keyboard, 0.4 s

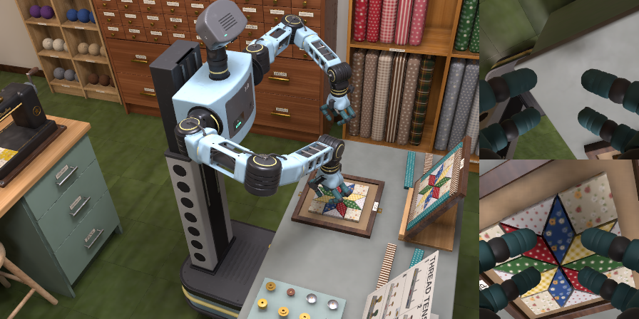R 184 1186 1170, 0 100 0, -69 0 73, 30, tips 19 -23 109, 19 23 109, -19 23 109, -19 -23 109. L 270 1164 1561, 0 100 0, 67 0 -74, 30, tips 19 23 109, 19 -23 109, -19 -23 109, -19 24 110. Base. Camera 1250, -6 64 76, 100 10 0

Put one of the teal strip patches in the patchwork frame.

R> w1 L> w1 B -6 53 -10.7
